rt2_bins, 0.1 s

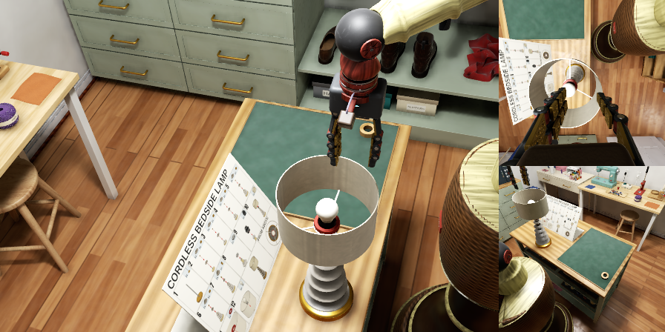R 428 219 535, 0 1 -100, -100 10 0, 57. Base. Camera 385 994 1383, 21 -63 -75, -97 -21 -9

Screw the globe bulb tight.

0 109 118 131 128 128 128 144 128 128 128
